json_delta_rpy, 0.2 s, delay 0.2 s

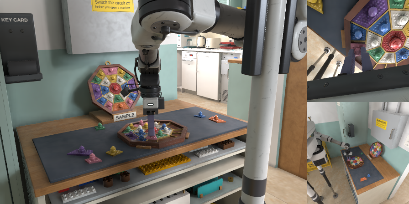R 485 279 58, 0 0 -100, 96 -28 0, 15. Base. Camera -309 513 365, 93 -29 -24, -30 -95 -3

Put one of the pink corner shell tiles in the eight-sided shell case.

{"arm": {"position": {"x": -0.7, "y": -0.6, "z": -3.0}, "grip": 0.00}}
